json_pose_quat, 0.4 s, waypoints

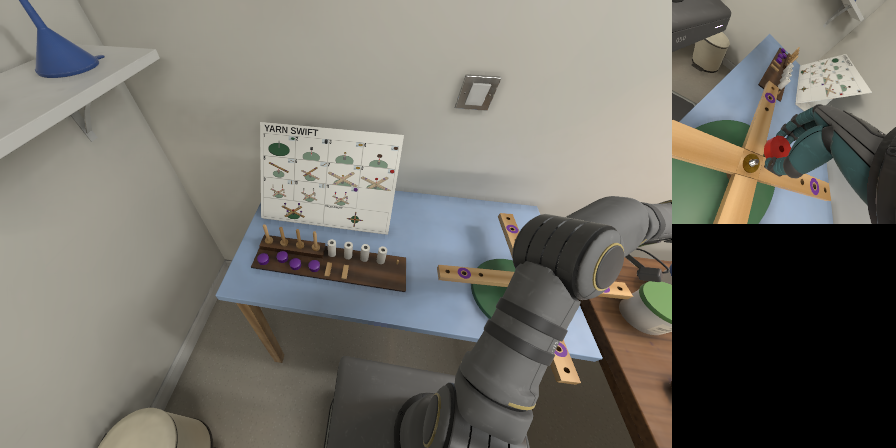R 417 -236 157, 0 1 -100, 27 96 1, 28, tips 12 18 104, 18 59 105, 3 59 105. Base. Camera 16 171 683, 64 11 -76, 17 -99 0
{"arm": {"position": [0.417, -0.236, 0.157], "rotation": [0.001, -0.139, -0.990, -0.003], "gripper": 0.028, "thumb": [0.012, 0.018, 0.104], "index": [0.018, 0.059, 0.105], "middle": [0.003, 0.059, 0.105]}, "base": [0.000, 0.000, 0.000]}

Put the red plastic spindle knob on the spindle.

{"arm": {"position": [0.414, -0.246, 0.156], "rotation": [0.002, -0.147, -0.989, -0.001], "gripper": 0.013, "thumb": [0.013, 0.030, 0.101], "index": [0.017, 0.051, 0.103], "middle": [0.004, 0.054, 0.103]}}
